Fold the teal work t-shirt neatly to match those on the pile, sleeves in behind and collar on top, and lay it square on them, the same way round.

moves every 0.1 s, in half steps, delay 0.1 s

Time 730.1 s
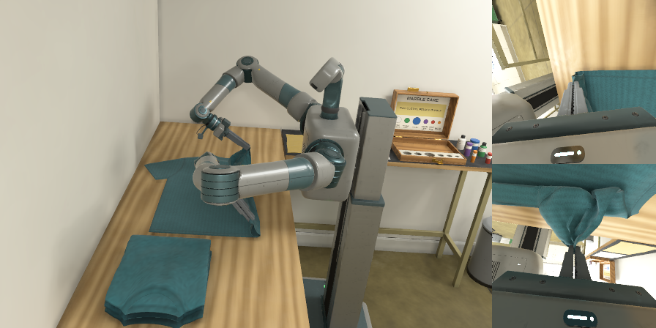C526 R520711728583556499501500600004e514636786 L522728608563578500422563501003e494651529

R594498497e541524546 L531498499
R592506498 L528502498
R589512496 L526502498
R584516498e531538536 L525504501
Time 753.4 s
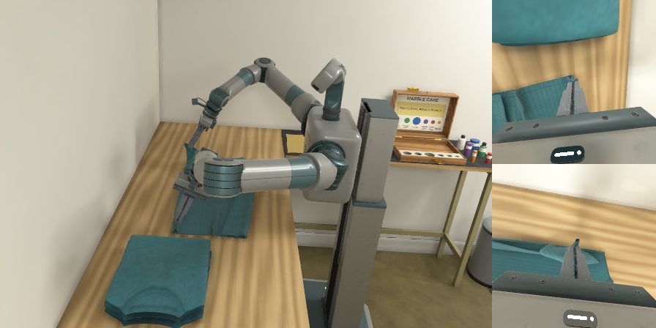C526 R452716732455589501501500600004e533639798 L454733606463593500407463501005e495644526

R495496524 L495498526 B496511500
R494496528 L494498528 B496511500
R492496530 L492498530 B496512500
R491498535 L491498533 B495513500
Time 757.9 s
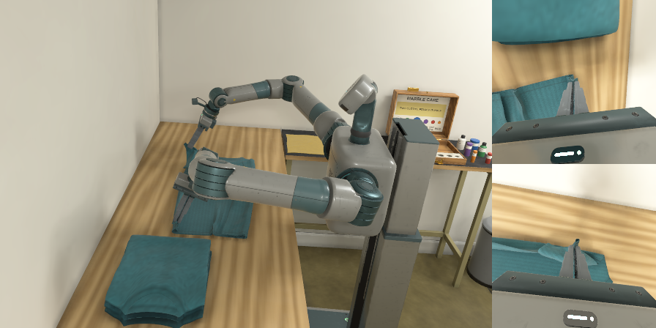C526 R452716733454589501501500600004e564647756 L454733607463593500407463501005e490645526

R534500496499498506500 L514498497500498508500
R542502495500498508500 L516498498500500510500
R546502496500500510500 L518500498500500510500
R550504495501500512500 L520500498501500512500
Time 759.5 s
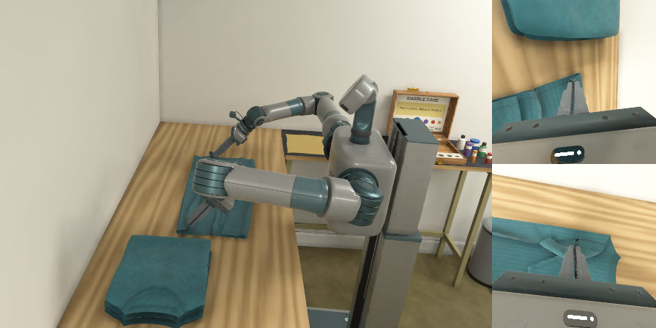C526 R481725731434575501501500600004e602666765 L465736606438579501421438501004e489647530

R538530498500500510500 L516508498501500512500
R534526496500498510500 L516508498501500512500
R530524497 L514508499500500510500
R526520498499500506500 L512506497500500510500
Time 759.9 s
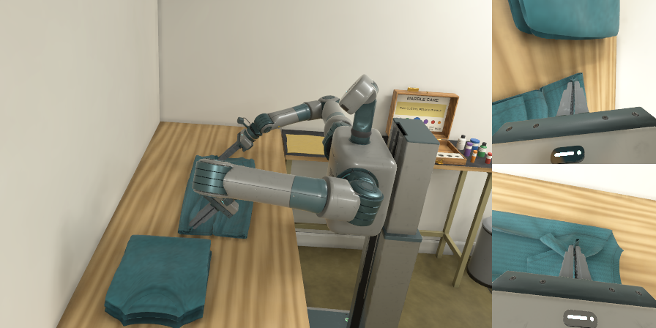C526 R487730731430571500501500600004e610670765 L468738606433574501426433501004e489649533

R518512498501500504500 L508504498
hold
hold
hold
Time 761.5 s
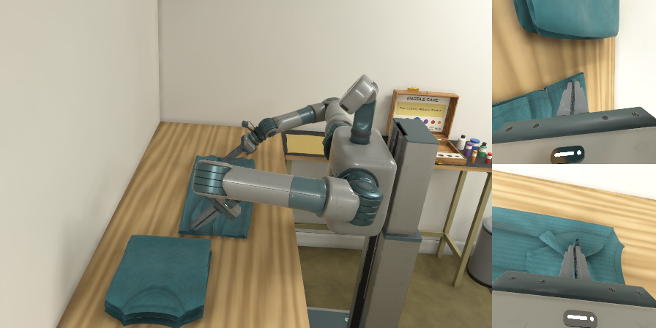C526 R490733731428569501501500600004e615672764 L469739606431572501428431501004e488651536

R522512499501500512500 L516500496
R522512497501500512500 L516500496498500502500
R520512498500500510500 L513502495
R518508496500500508500 L511502495
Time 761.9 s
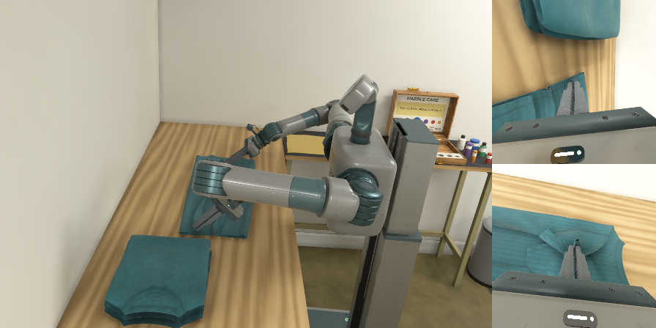C526 R493735731424564501501500600004e621674763 L471739606430571500429430500004e488651537

R514506497499500506500 L507500496500500502500
hold
hold
hold
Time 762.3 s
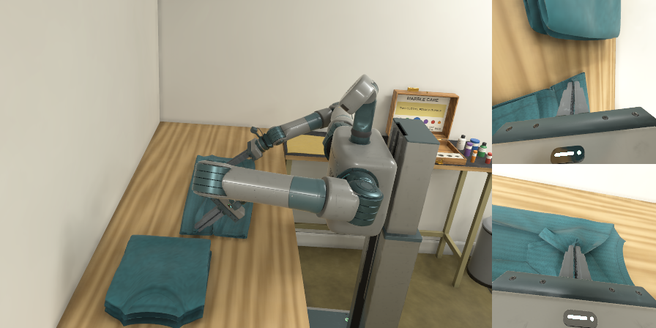C526 R495737731421561501501500600004e624676762 L472739606429571500429429501004e488652537

hold
R502498500502500500509 L500496498500500500510
R502500502502500498512 L498492498500500500512
R506500501
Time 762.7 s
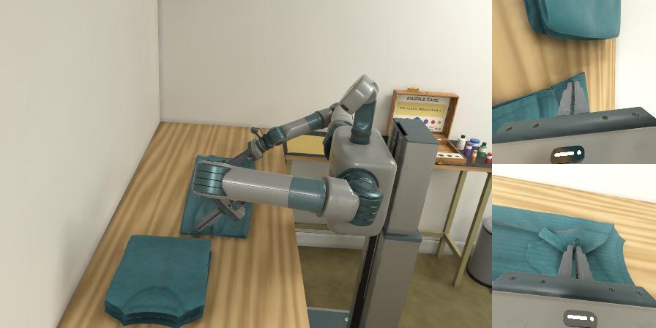C526 R495737731421561501501500600013e624676762 L472739606429571500429429501010e488652537

R512500499500500498504 L502490500
R524500499500500498500 L510492498
R538500498501500496500 L518490498
R549500499501500494500 L528490498
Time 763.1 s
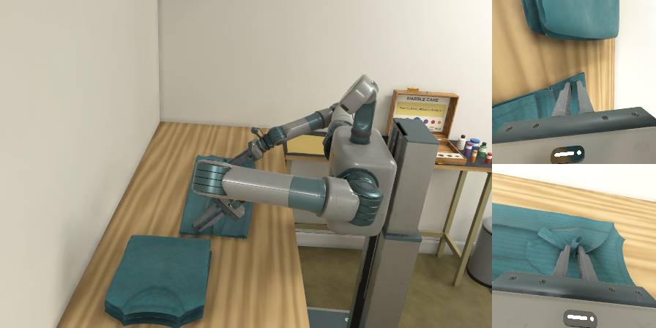C526 R496737731422562501501500600020e626676762 L472738606429571500429429501016e488651537

R557498498500500490500 L536488498499500496503
R563496496499500486500 L545484498498502490500
R563492496500500484516e544496488 L547482498495506487520
R551488497500500484500 L537480500493510485500
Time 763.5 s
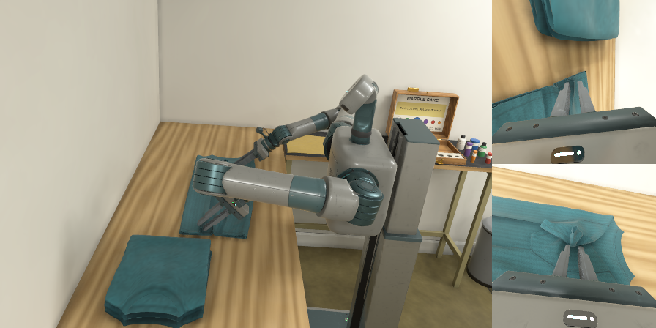C526 R504737731424566501501500600020e633675760 L477737606431572500428431501019e488651538

R533484499501500485500 L523482501489512486500
R518480498501500485500 L511482502487516487500
R512478497501500485500 L507482503486518485500e508460492
R512474497501500485500 L505478503484520485500
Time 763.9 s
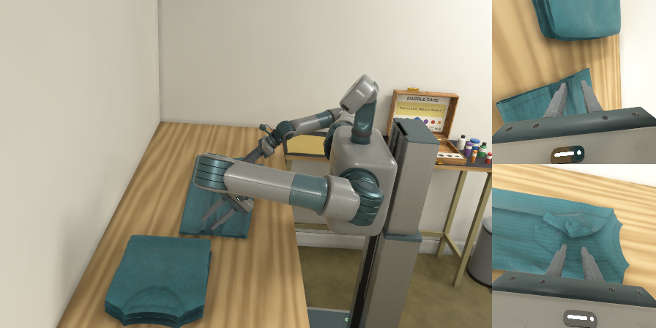C526 R510736731430572501501500600036e636675759 L481734606436577500423436509036e489646537

R514472497500500484500 L505474503484522483500
R514470497500500482500 L505472505482526482500
R513468495500500480500 L503472505481528480500
R513466493499500478500 L501472506481532480500
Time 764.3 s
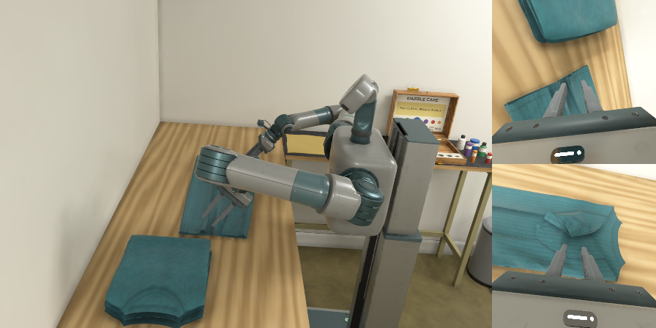C526 R512732731436577501501499600036e634673760 L482731607443582500420445523036e490639536

R512464489499500478500 L500470508483532479500
R510460488501500475500 L500470508483534477500
R507458486501500475500 L498468509483536477500
R505458485500500473500 L494470510483538477500
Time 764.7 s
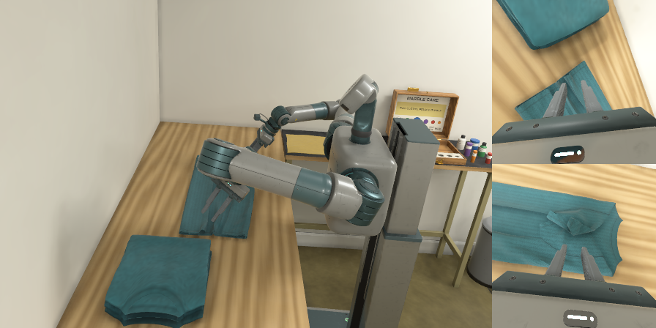C526 R514727730446584501501500600036e629670762 L482727608453588500420457542036e492633533

R502458481500500473500 L490470510485538477500
R497456478500500471500 L486472511487538476500
R494456475500500471500 L484474512487538478500
R492454473500500471500 L482476512487540478500
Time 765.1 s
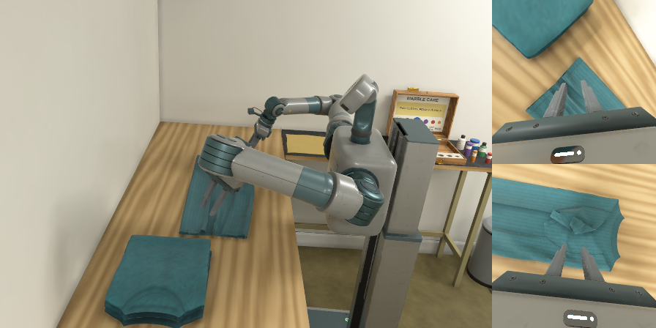C526 R514720727459591501501500600036e618668764 L480722610465593500426472561036e493630530

R489456470500500473500 L482476512489538480500
R487456470500500473500 L480476513492538481500e499502506
R487458468501500475500 L480478513492536481500
R487460470501500475500 L480480511492534483500
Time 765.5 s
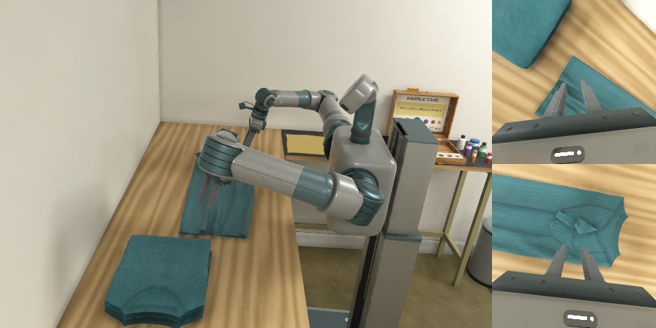C526 R512714723473596500501500600036e603664765 L477719612476597500438484577036e493630530

R487462470501500477500 L480482513494532483500
R488466472501500477500 L480484511495530485500
R488468474501500479500 L482486510497528486500
R488470476500500482500 L483486508497524488500
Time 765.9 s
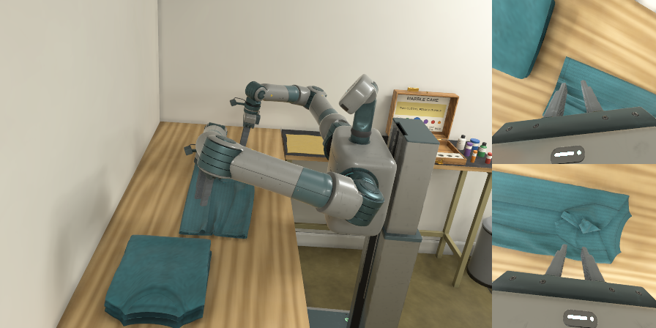C526 R510708719485599500501500600036e589659764 L474716614485599500452493587036e493632531

R491474479501500485500 L487488507498520490500
R495480485500500490500 L493490504499514494500
hold
hold
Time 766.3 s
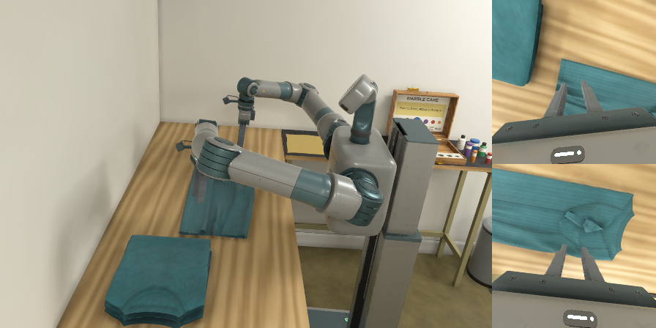C526 R508704716494600501501499600036e580656762 L471714616491600500462497592036e492633533

L502498498
hold
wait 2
R477516507499500504478 L497502495500504498500
R451532517500500508500 L492506494500510498500
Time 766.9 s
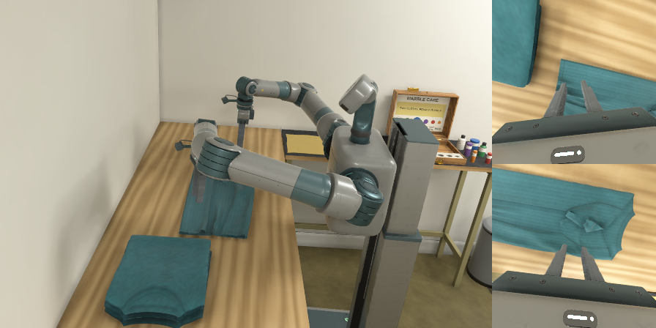C526 R508704716495600500501500600036e579656762 L471714616491600500463497593036e492634533

R423552530499500513500e478508495 L488512490499514496500
R405564536499500515500e476510495 L483516487501518494500
R400572539500500518500 L480518486501520494500
R400578539502500520500 L480520484501522494500
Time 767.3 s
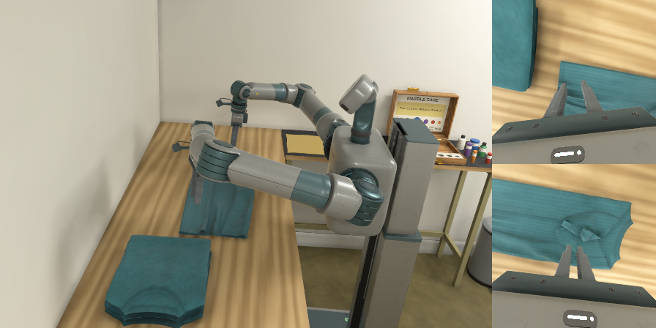C526 R498711719491600500501500600014e577657762 L469716615493600500469498595036e491636532

R409580533502500520500 L480522484499524494500
R424580527502500520500 L480524484499524494500
R445574519500500518500 L482526484499522494500
R464566512500500518500 L482526484501522494500
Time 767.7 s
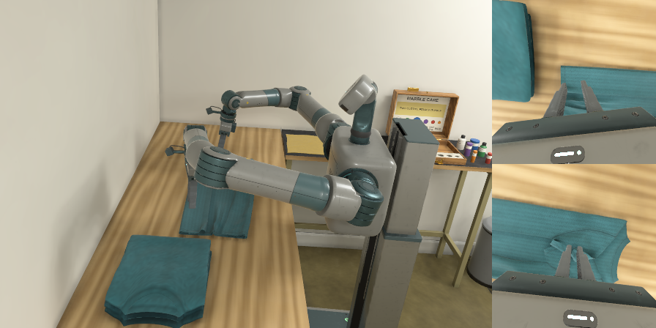C526 R483723725482598500501500600014e573660761 L466719613497600500481499598036e490640531

R481554506 L484526485501520494500
R493544504501500512500 L486526485499518496500
R502534502 L491526488500514498500
R508528500 L493524489500512500500
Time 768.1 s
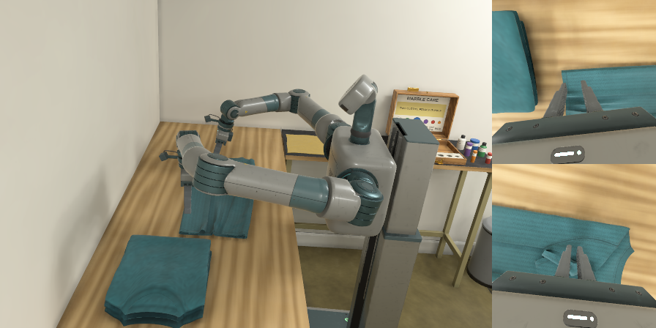C526 R479733727474597500501500600014e574664761 L463724611501600501492500600036e490645530

R510520500 L496524491
R512514497 L496524491500508500500
R522512499 L498522492500506502500
R537510500 L498518492500506502500
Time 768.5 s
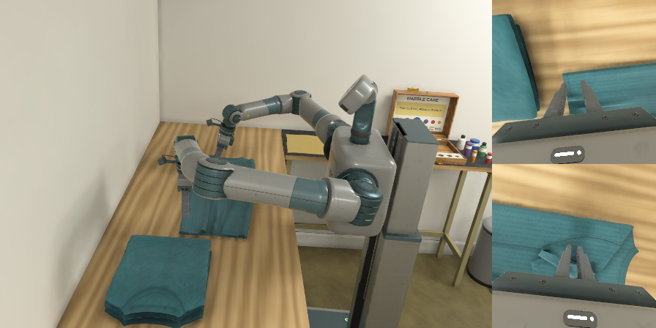C526 R480737727472596500501500600014e576665762 L462728609501600500497500600036e489647529

R551508501 L501516494
R561506499 L501512496500504502500
R565504498 L501508496
R565504498
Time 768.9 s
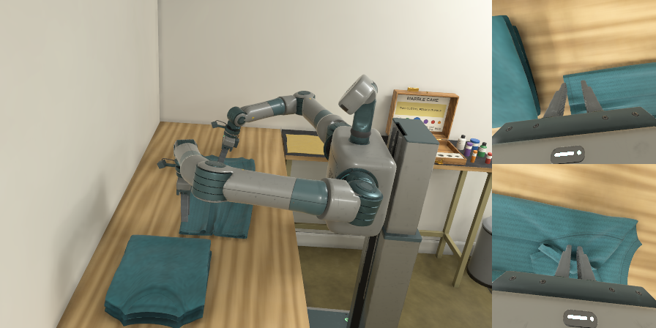C526 R486739727472596500501500600014e582666763 L461731609500600500500500600036e489649529

R565502498 L502502498500500500500
R565502498
R567500497
R567500497 L502498498
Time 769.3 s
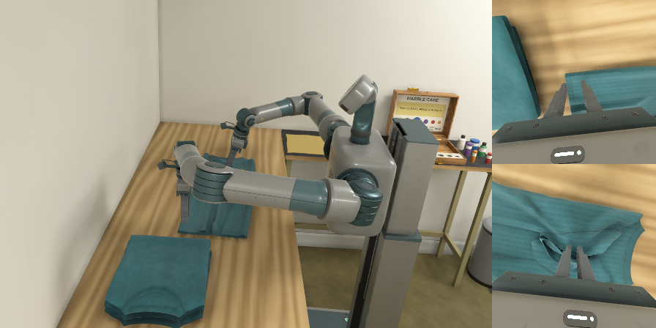C526 R496740727472596500501500600014e591666764 L461732608500600500501500600036e489650529

R567500497
R565498498
R563496498
R559492497500500500522
